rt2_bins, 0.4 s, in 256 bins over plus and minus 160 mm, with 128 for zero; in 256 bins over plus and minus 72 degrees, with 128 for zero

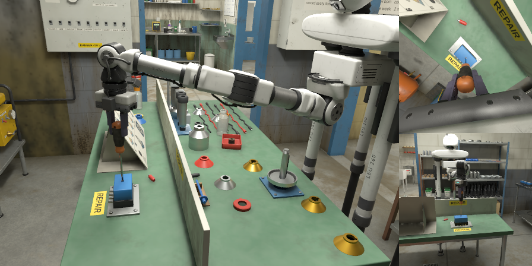R 916 -63 249, -1 0 -100, -79 61 1, 31. Base. Camera 952 825 608, -29 -88 -38, -95 30 3

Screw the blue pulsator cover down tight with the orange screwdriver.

0 127 129 128 127 128 42 206 128 128 128
